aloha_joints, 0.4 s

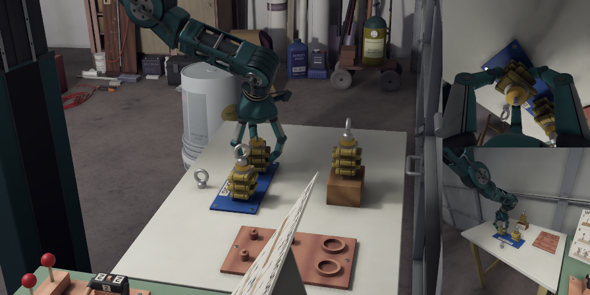R joints -11 37 32 36 -90 57, 495 144 50, 0 0 -100, 59 -81 0, 52, tips 0 -35 152, 28 16 152, -31 18 152. Torso joints 823. Base. Camera 1071 -977 647, -47 78 -42, 87 49 -5
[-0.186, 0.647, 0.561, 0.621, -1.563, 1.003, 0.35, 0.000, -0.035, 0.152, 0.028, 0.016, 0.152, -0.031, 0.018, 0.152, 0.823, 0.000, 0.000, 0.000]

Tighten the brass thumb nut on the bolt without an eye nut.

[-0.177, 0.565, 0.722, 0.667, -1.529, 1.170, 0.24, 0.000, -0.014, 0.145, 0.002, 0.001, 0.138, -0.004, 0.003, 0.140, 0.823, 0.000, 0.000, 0.000]
